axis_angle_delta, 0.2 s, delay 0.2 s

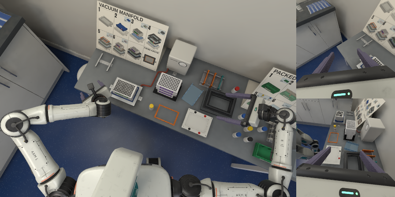R 407 -470 197, 34 67 -67, 89 -46 -1, 122. L 516 202 180, 57 43 -70, 61 -79 1, 95. Base. Camera 187 -85 1136, 27 -1 -96, -2 -100 0

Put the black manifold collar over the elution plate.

right position: 3.8 -6.6 -4.7; rotation: 0.02 -0.10 0.99 4.1; gripper: 12.5
left position: -2.3 8.6 2.9; rotation: 0.03 0.02 -1.00 14.0
base: 0.0 0.0 0.0
